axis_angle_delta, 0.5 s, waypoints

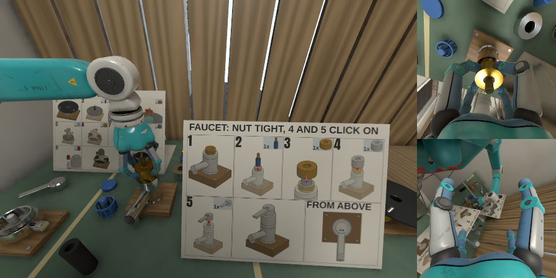R 322 -103 560, -23 87 -43, 93 33 18, 126, tips 0 -73 123, 72 0 123, 0 72 123, -72 0 123. L 374 280 137, 0 1 -100, 100 -7 0, 38, tips 0 28 122, 22 0 122, 0 -24 122, -31 0 122. Base. Camera 161 31 396, 81 28 -52, 33 -94 0

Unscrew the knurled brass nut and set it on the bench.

right position: 0.0 -0.1 0.0; rotation: 0.84 -0.54 0.07 0.1
left position: 0.1 -0.7 0.1; rotation: -0.01 -0.01 1.00 62.1; gripper: 2.4; thumb: 0.0 -3.1 -1.9; index: -4.1 0.0 -3.4; middle: 0.0 4.3 -3.5; ring: 4.6 0.0 -3.3
